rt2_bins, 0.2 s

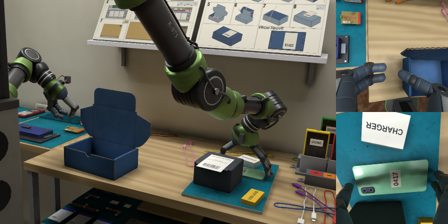R 641 -286 847, 3 1 -100, 11 -99 0, 126, tips 0 -89 136, 12 89 137, -12 87 137. L 414 292 959, 43 -7 -90, 2 -100 9, 22, tips 0 20 130, 12 -19 130, -12 -19 131. Base. Camera -442 -691 1308, 81 53 -24, 56 -83 5

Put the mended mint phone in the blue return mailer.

0 128 129 123 128 128 128 0 128 126 127 128 129 127 128 130 127 128 128 128 128 128 128 211 128 128 128 128 128 128 128 128 128 128 128 128
